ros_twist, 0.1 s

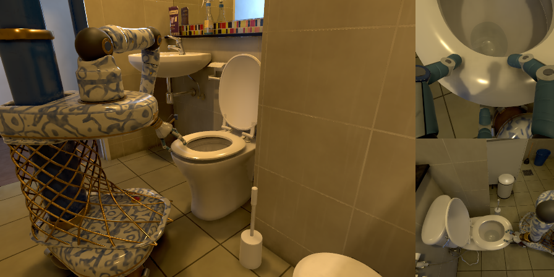R 233 378 440, 59 27 -76, 2 -95 -32, 74, tips 0 -46 147, 39 23 147, -38 22 147. Camera 486 -818 940, -8 93 -36, 100 8 -1

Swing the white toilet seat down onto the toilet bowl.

twist: {linear: {x: -0.025, y: -0.007, z: -0.010}, angular: {x: 0.00, y: 0.00, z: 0.00}}
gripper: {position: 0.078}
thumb: {thumb_x: 0.000, thumb_y: 0.000, thumb_z: 0.000}
index: {index_x: 0.000, index_y: 0.000, index_z: 0.000}
middle: {middle_x: -0.008, middle_y: 0.010, middle_z: -0.009}
